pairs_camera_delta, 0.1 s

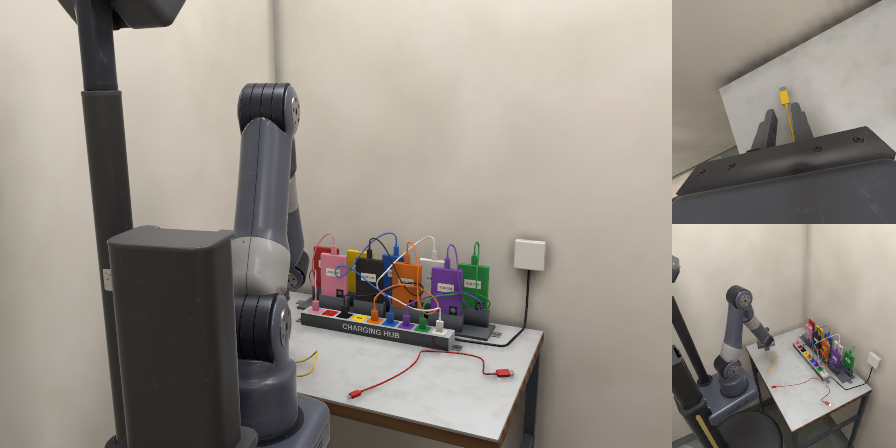R -206 231 1378, -51 64 58, 62 -19 76, 23. Base. Camera 590, -1 -97 -22

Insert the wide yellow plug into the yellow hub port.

position x=-4 y=+5 z=+5 rotation rx=-0.4 ry=+0.4 rz=+0.3 | base forward=+0 left=+0 turn_left=+0.0
